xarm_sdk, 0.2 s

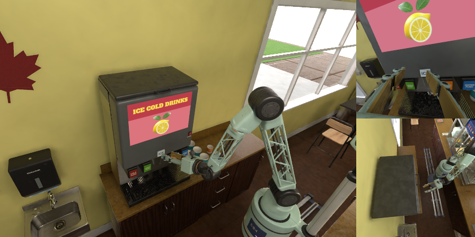R 502 -562 1405, 23 -93 -31, -94 -12 -32, 77. Base. Camera 1047 259 2335, -49 -68 -54, -84 54 7
arm.set_servo_cartesian([502.1, -561.7, 1405.3, -133.3, -63.5, -126.2])
arm.set_gripper_position(372)
base.move(0.0, 0.0, 0.0)

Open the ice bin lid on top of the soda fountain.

arm.set_servo_cartesian([499.9, -559.6, 1456.3, -117.6, -58.6, -142.9])
arm.set_gripper_position(242)
